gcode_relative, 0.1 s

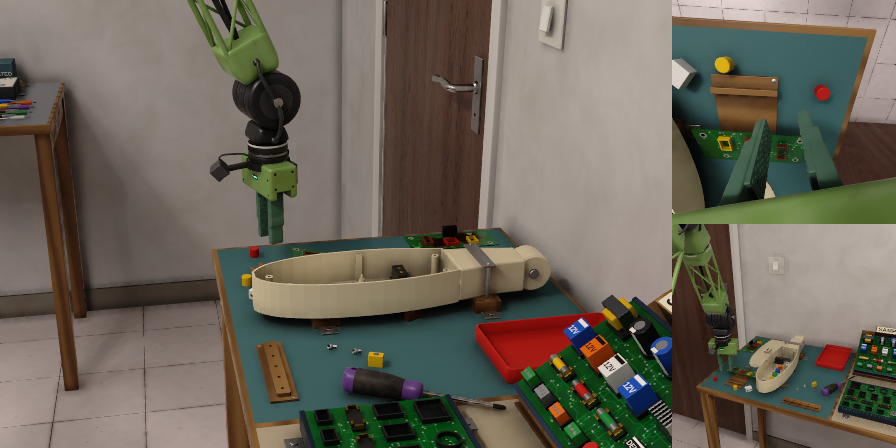R 746 149 847, 1 0 -100, -32 95 -1, 29. Base. Camera 583 -1248 1414, 18 92 -36, 98 -19 0

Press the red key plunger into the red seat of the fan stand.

G91 G1 X-5.7 Y10.8 Z-4.5 A-0.1 B-0.1 C0.4 S29.4
